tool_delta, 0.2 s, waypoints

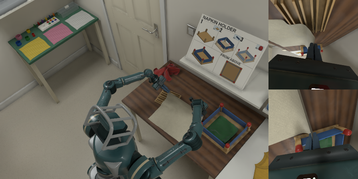R 259 1510 917, 23 95 21, 70 -31 64, 2. L 43 1501 1137, 64 68 -35, 69 -31 65, 2. Base. Camera 2369, -11 78 61, 99 14 0

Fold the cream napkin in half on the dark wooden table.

R497472473502500500498 L480469482502500501498 B501500500
